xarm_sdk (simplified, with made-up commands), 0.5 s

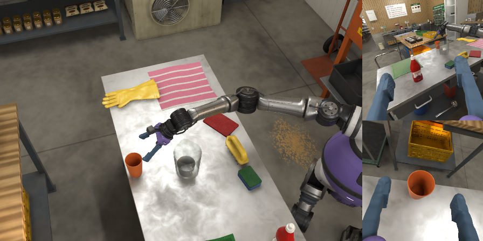R 477 -877 176, 46 -58 -68, -78 -62 0, 100. L 332 114 364, 33 -94 -7, -94 -33 8, 100. Camera 1210 -324 1437, -57 -30 -77, -46 89 -1
right.set_servo_cartesian([476.7, -877.0, 176.2, -179.9, -47.2, -51.7])
right.set_gripper_position(850)
left.set_servo_cartesian([332.0, 113.5, 364.0, 132.4, -84.1, -23.1])
left.set_gripper_position(850)

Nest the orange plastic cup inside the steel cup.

right.set_servo_cartesian([484.3, -893.2, 162.3, -180.2, -50.7, -51.5])
left.set_servo_cartesian([331.9, 113.6, 364.1, 132.4, -84.1, -23.1])
